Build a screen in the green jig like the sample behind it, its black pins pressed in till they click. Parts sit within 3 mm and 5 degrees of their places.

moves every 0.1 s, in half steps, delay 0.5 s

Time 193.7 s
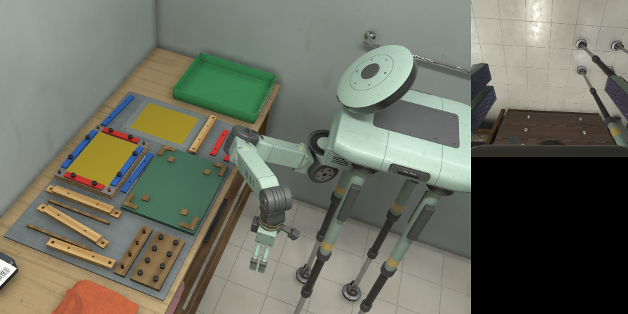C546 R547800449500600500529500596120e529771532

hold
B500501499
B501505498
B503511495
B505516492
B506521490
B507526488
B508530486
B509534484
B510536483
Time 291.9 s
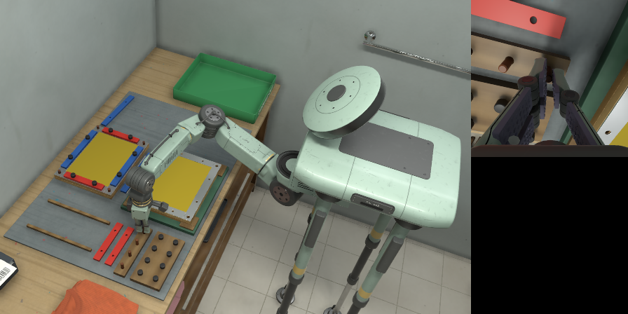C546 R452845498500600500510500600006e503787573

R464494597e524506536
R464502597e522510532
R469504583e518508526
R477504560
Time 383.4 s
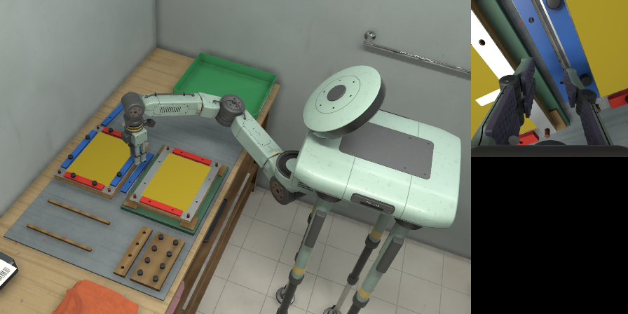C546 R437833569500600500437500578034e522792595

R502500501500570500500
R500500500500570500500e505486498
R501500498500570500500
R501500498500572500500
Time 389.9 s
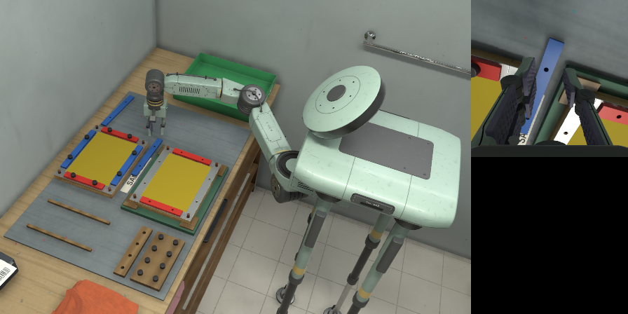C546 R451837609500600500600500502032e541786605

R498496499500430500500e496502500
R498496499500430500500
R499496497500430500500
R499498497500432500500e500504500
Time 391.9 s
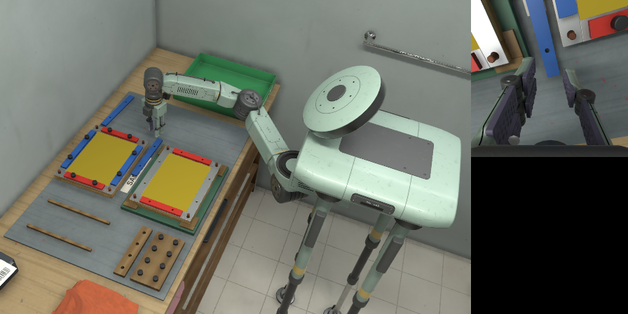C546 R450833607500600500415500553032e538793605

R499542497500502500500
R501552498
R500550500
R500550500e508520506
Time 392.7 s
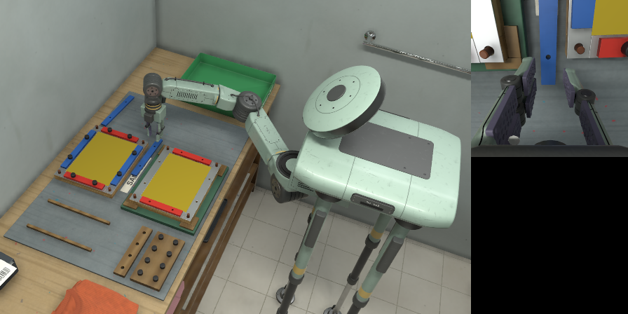C546 R450840606500600500407500537032e538796606

R503506499
hold
hold
R500500500500500500490
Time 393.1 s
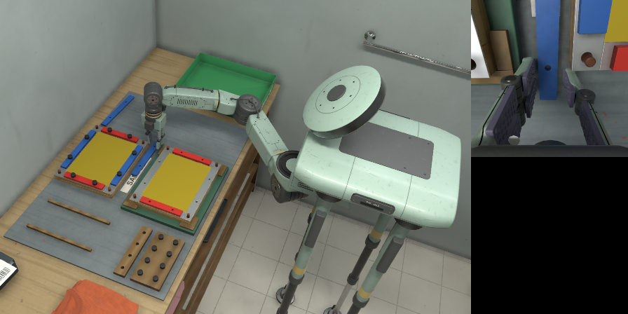C546 R450850606500600500407500537032e539801608

R500500500500500500490
R500500500500500500490
hold
hold
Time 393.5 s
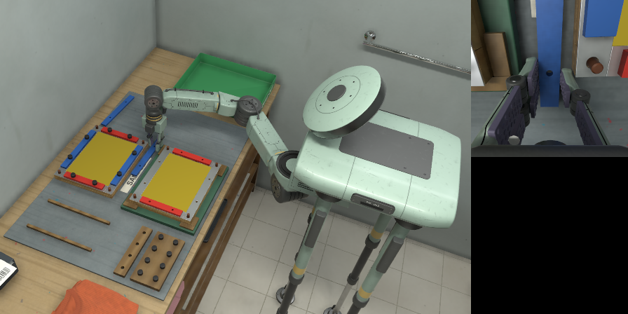C546 R450853606500600500407500537024e540803608

hold
R500474500
R502444496e498468495
R504420484e498456492
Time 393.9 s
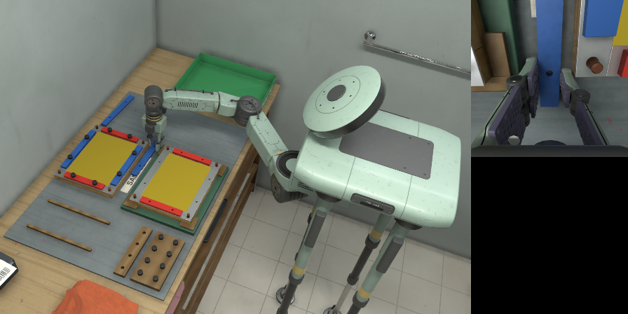C546 R450853606500600500407500537024e540803608

R511416467e502454492
R517434439500498500500
R525462411
R527490399498498499500
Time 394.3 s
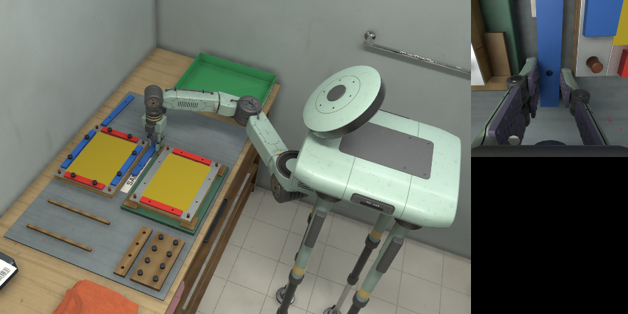C546 R450851606500600500407500537024e540802608

R527504403e506494501
R521520432
R513530459
R506526480
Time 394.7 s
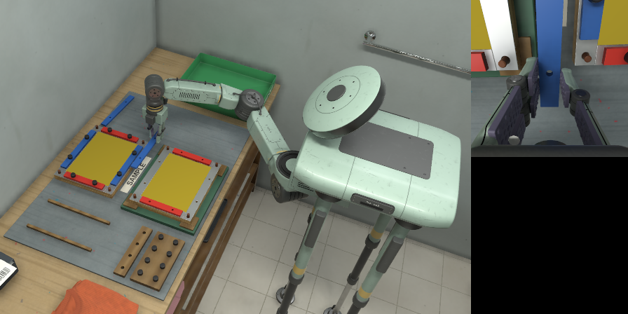C546 R452835598500600501407499537024e540793607

hold
hold
hold
R499504502
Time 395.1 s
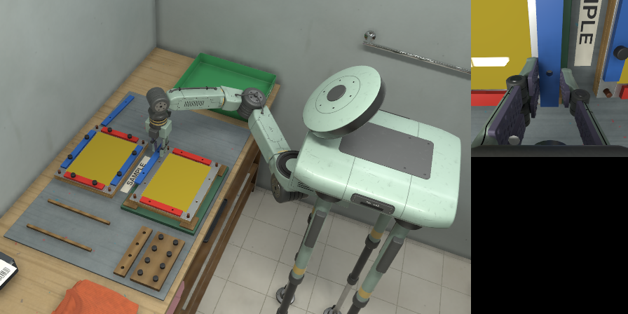C546 R457835579500600501407499536024e542792607

R499506502500498500500
R498512499
R498516499
R500516500
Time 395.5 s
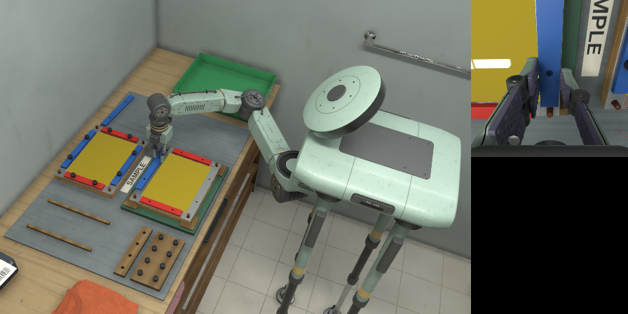C546 R458838577500600500407500536024e542794607

R502510501
R500506500
hold
hold
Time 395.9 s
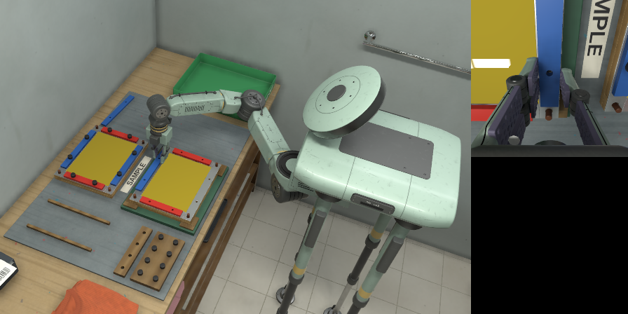C546 R458840577500600500406500535024e541795607

R500500500
hold
hold
hold
R500500500500500500510
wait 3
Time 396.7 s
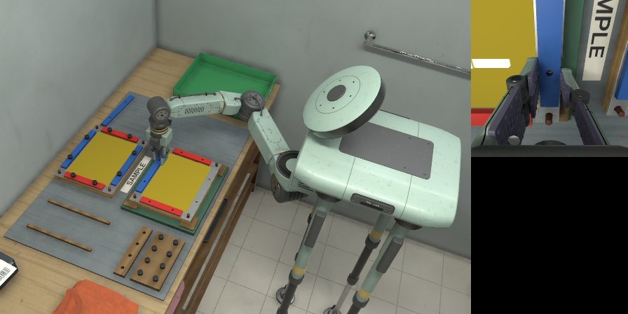C546 R458842577500600500406500535024e542796608

hold
hold
R500490500
R497466501
R481452506500502500503
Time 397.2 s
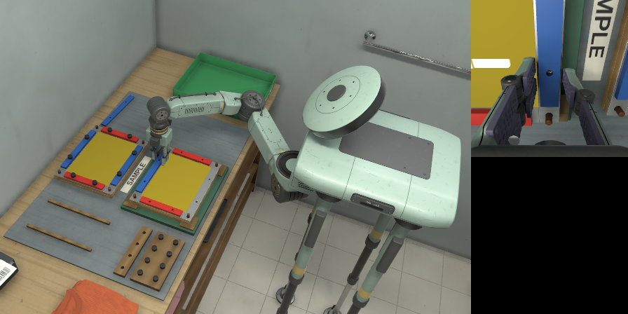C546 R458842577500600500406500535034e542796608

R445458518
R413476531500504500500e430486461
R394492537500506500500e416490449
R393500536e414494440
R394502537501504503500e408500430
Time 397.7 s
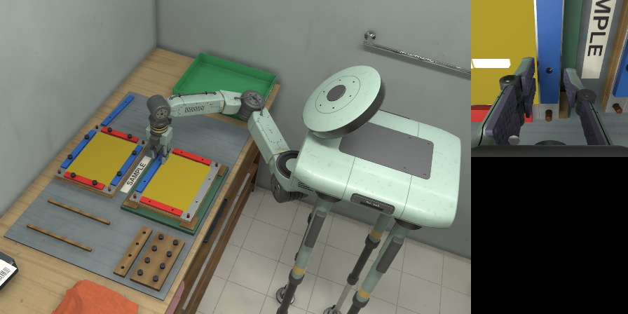C546 R458839577500600500406500535034e541795607

R397504536501506503500e408502417
R416504530
R430502524504502502500
R456502515
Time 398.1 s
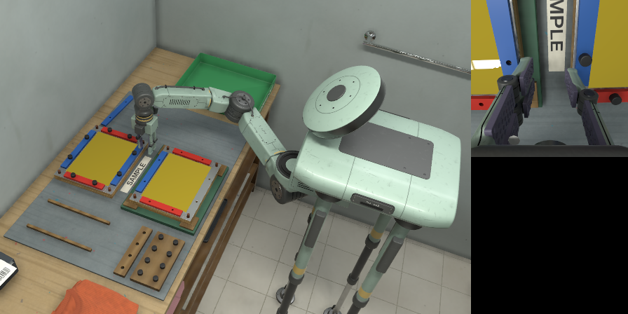C546 R442832583501600499408501538037e528792599

R481502506
hold
hold
hold
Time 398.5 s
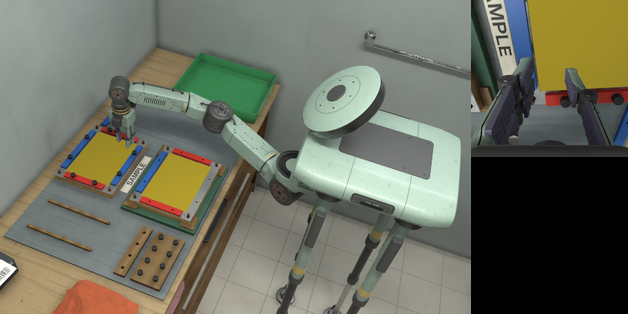C546 R421833590501600498409502541037e509792582

B501498500
B504493500
B507487500
B511481500
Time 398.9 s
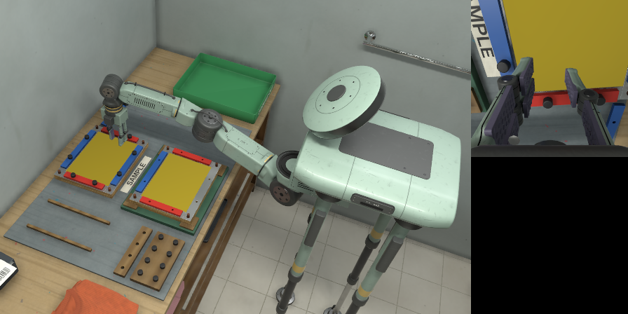C546 R416833592500600500409501541037e501792572

B514475500
B517470500
B519466500
B521463500
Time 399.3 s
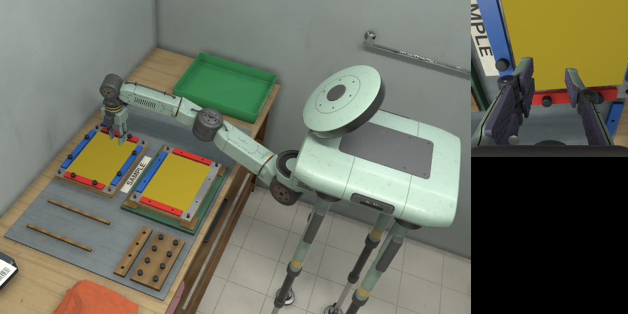C546 R416833593500600500409500541037e502792574

B522460500
B523458500
B523459499
B524458500
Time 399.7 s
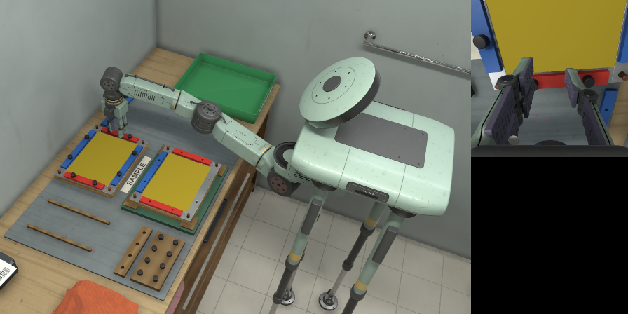C546 R414833604500600500409500541037e500792586

B522460500
B521462500
B519466500
B518469500
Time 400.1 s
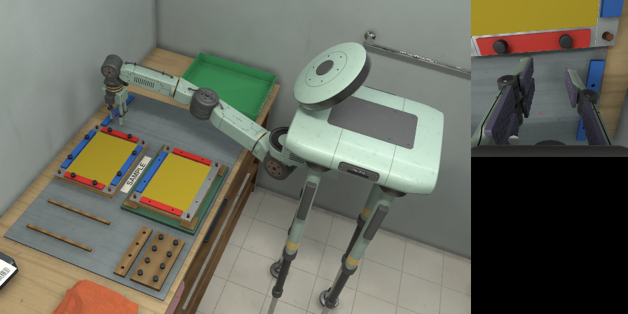C546 R411833624500600500409500541037e497792604

R498500499 B515473500
B511480500
B508486500
B505491500
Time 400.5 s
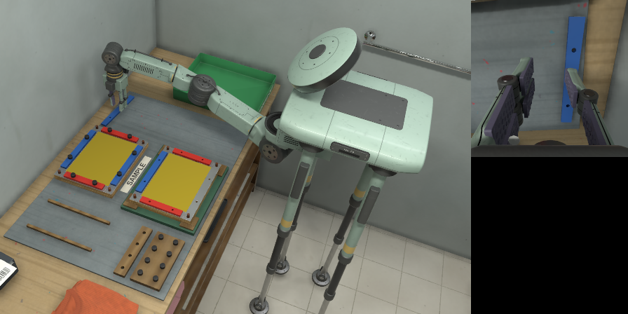C546 R408833644500600500409500541037e494792624

hold
hold
hold
hold
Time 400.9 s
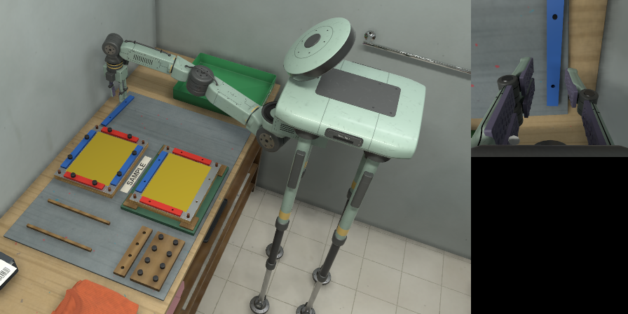C546 R406833657500600500409500541037e492792637

hold
hold
hold
R496526491
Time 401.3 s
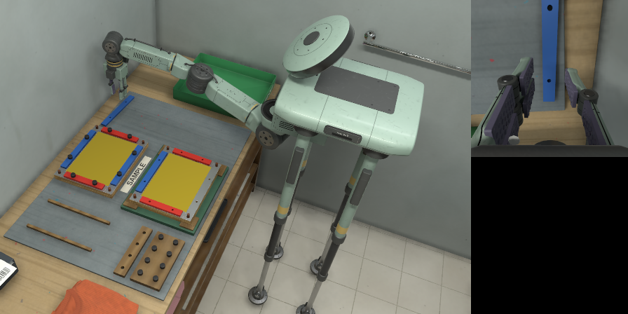C546 R406833659500600500409500541037e491792640

R492554485
R495574488
R497574496
R500560500
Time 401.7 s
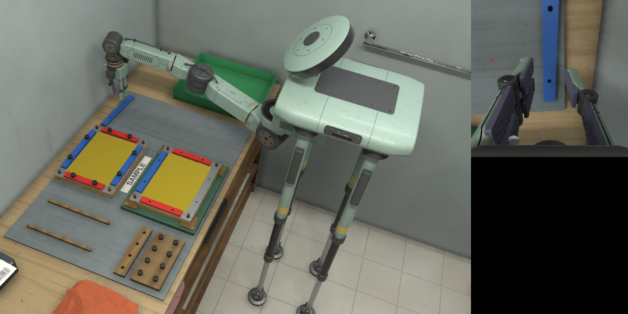C546 R406833659500600500409500541037e491792640

R500542500
R501522498
R500508500500502500500
hold
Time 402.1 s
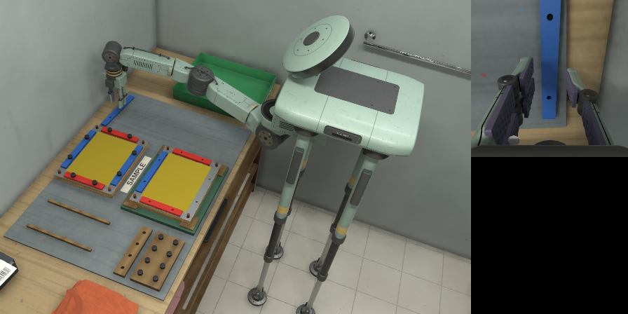C546 R405845657500600500409500541037e492797643

R500500500500500500475
hold
hold
hold
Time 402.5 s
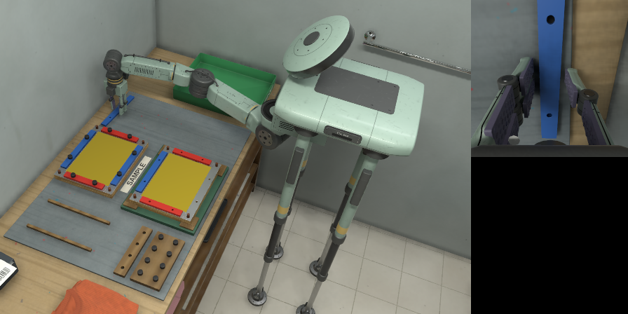C546 R405853657500600500409500542037e493803646

hold
hold
hold
hold
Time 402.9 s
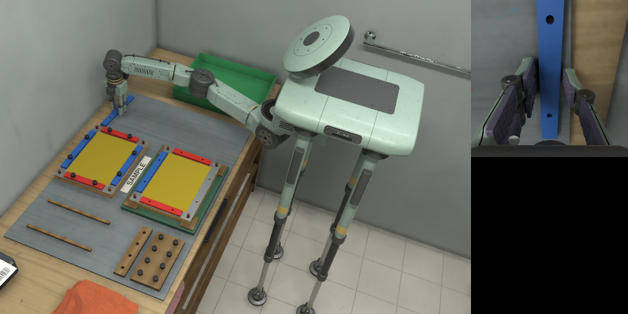C546 R405853657500600500409500542028e493803646

hold
hold
R500468500
R502434496e502460488
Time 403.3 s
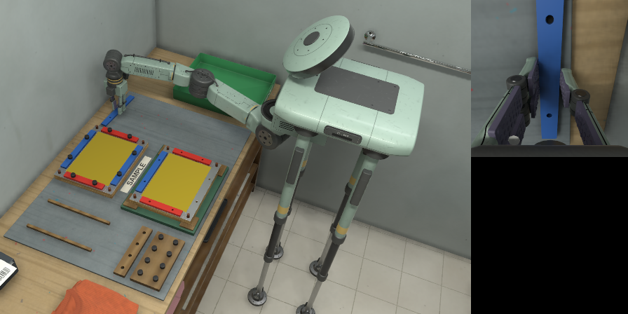C546 R405853657500600500409500542023e493803646

R518412480
R536414458
R556442437500498500500
R571472422e559488563
R581492412498498499500e558494558
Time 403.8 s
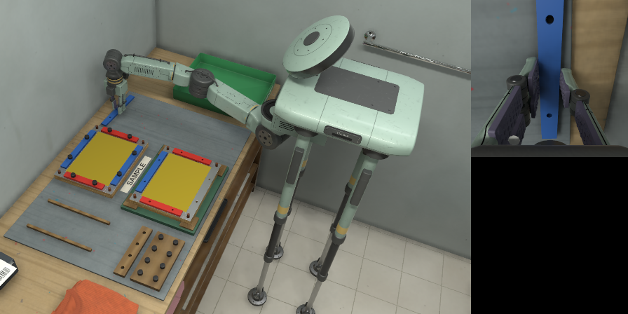C546 R404851657500600500409500542023e493802645

R585498405496498498500e551494545
R587500401497498496500e541496533
R585500405497498496500e530502525
R583500404497496496500e525498518
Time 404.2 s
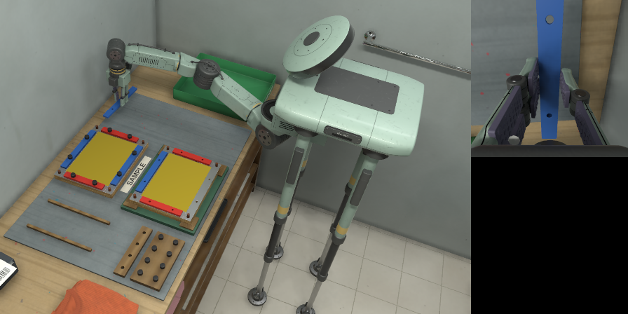C546 R411834649499600501409499542023e500793651

R587502401e518496512
R587500401498498499500e511494506
R585500405498498499500e504496502
R583500404498496499500e496494495
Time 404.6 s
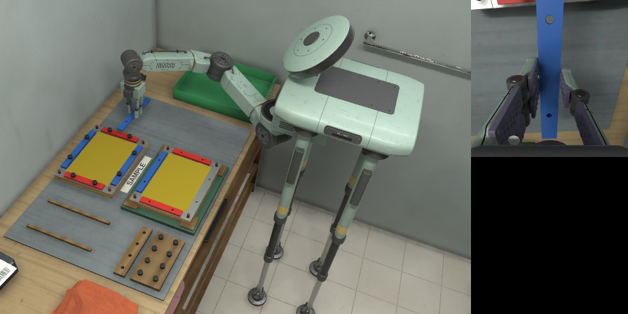C546 R429833629499600501408499540023e511791662

R584500402e490486488
R585500400498496499500e484482483
R586500403e477480474
R585500405e471480469
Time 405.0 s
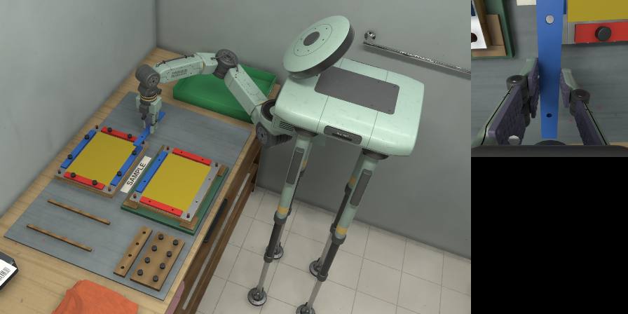C546 R447833609499600501408499538023e516790664

R587500401499498497500e464476461
R584500402499496497500e460472452
R585500400e457468441
R585500400498498499500e444488431
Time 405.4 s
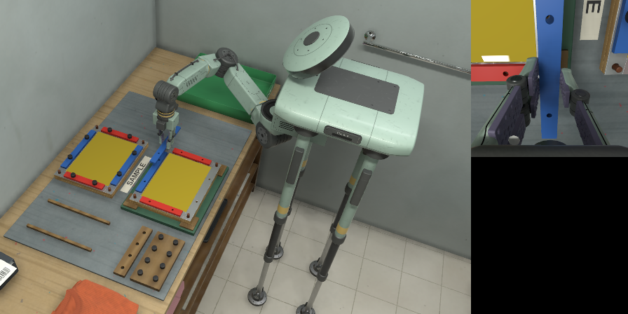C546 R465833588499600501407499536023e514787662

R586502403e435504422
R565516426
R542532450
R523528474
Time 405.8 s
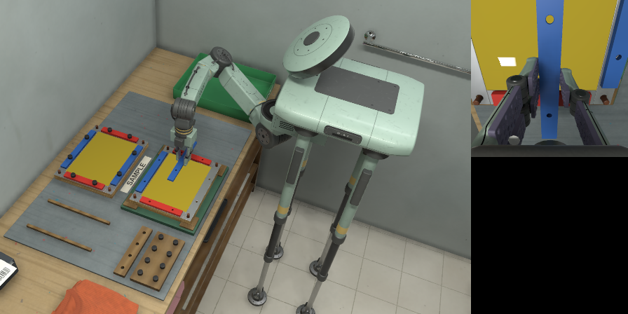C546 R483833568500600501406499535023e507781654

R507512490
hold
hold
R500502500500498500500
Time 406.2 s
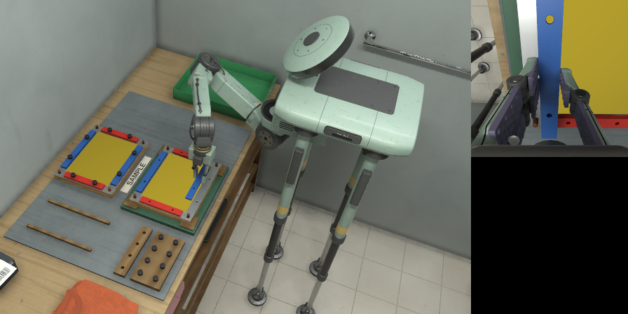C546 R499835549499600501406499534023e496779638

R499506502
R499510502
R500512500
R500512500
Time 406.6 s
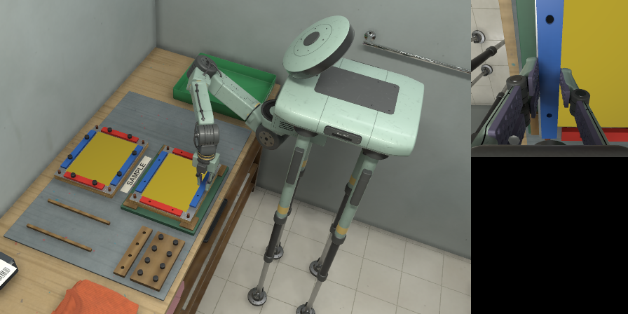C546 R502838546500600500406500534023e493780635

R500510500
hold
hold
hold
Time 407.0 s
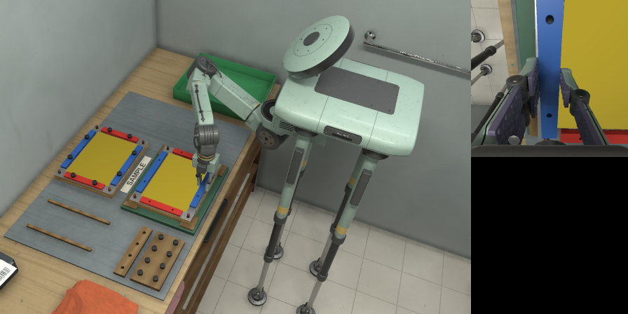C546 R502839546500600500406500533023e493780636

R499498497498502499500
R498496495498504499500
R498498487
R498500483
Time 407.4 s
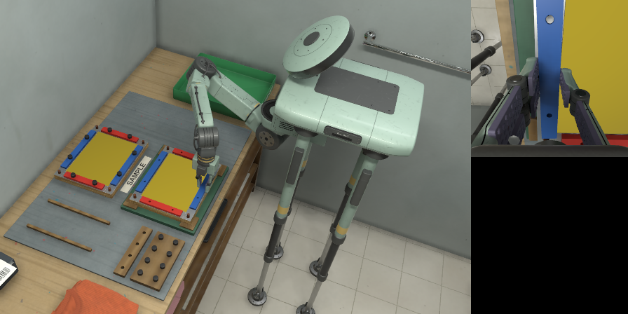C546 R502842546500600500406500533023e493781636

R499502488
R499504497
R499504502
R500504500
hold
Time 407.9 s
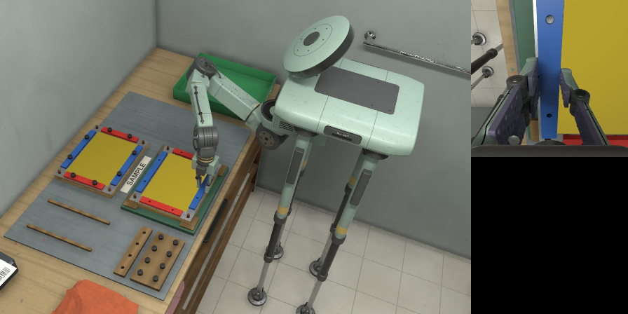C546 R502841545500600500406501535023e492781635

hold
R500500500
hold
hold
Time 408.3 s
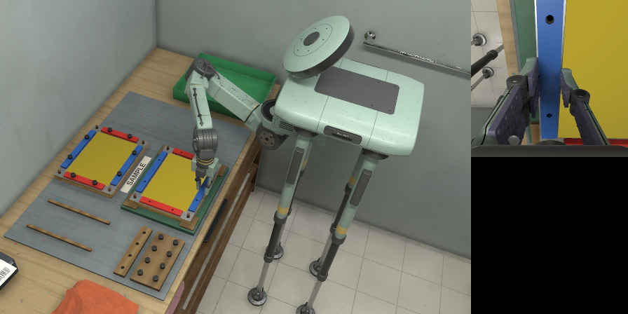C546 R502842543500600500406500535023e491781633

hold
R500500500500500500511
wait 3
R500490500500500500496
R498468499
R486452488
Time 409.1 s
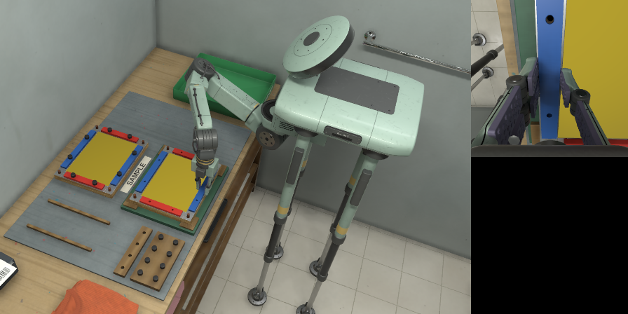C546 R502842543501600500406500535026e491781633

R460458460e476508460
R438476438500502500500e461522436
R422492425
R421498424
